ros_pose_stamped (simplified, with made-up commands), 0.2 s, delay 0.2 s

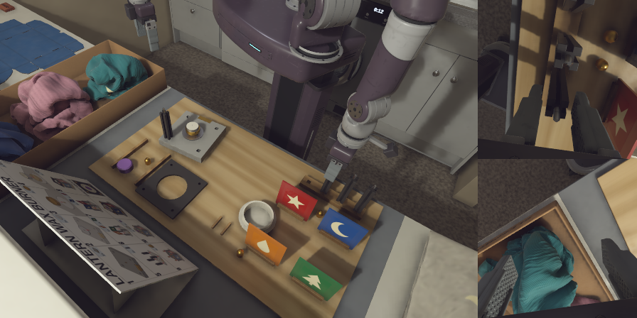R 312 -288 206, 0 0 -100, 0 100 0, 94. L 106 394 121, 0 -1 -100, 94 34 0, 34. Base. Camera 595 617 720, -39 -50 -78, -83 56 6
right_pose: {position: {x: 0.3123, y: -0.2877, z: 0.2063}, orientation: {x: 0.000, y: -1.000, z: 0.001, w: 0.001}}
right_gripper: {position: 0.0940}
left_pose: {position: {x: 0.1056, y: 0.3940, z: 0.1208}, orientation: {x: 0.573, y: 0.819, z: -0.004, w: 0.002}}
left_gripper: {position: 0.0343}
base: {forward: 0.0000, left: 0.0000, turn_left: 0.000}

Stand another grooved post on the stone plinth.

right_pose: {position: {x: 0.3124, y: -0.2878, z: 0.2062}, orientation: {x: 0.000, y: -1.000, z: 0.001, w: 0.000}}
left_pose: {position: {x: 0.1056, y: 0.3944, z: 0.1205}, orientation: {x: 0.573, y: 0.819, z: -0.004, w: 0.002}}
left_gripper: {position: 0.0113}
base: {forward: 0.0002, left: 0.0000, turn_left: 0.000}
